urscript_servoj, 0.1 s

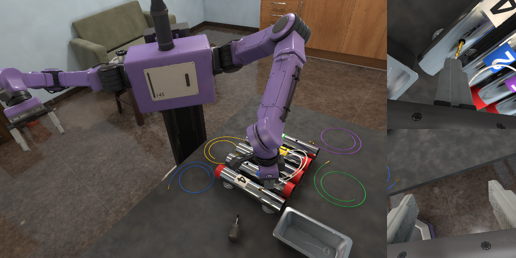R joints 100 111 109 123 93 86 -44, 410 -393 309, 58 40 -71, 57 -82 0, 94. L joints 130 33 33 93 98 77 -86, 549 264 107, 2 12 -99, -98 19 0, 0. Torso joints 695. Base. Camera 970 81 737, -76 -3 -65, 8 99 -13
servoj([1.7410, 1.9347, 1.9057, 2.1537, 1.6222, 1.5030, -0.7688]) # right
rq_move(0) # right
servoj([2.2757, 0.5673, 0.5840, 1.6169, 1.7081, 1.3405, -1.5016]) # left
rq_move(255) # left
set_torso([0.695])
set_base([0.000, 0.000, 0.0000])

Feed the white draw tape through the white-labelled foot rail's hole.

servoj([2.2593, 0.5705, 0.5867, 1.6352, 1.7000, 1.3103, -1.4721]) # left
set_base([0.000, 0.000, 0.0003])
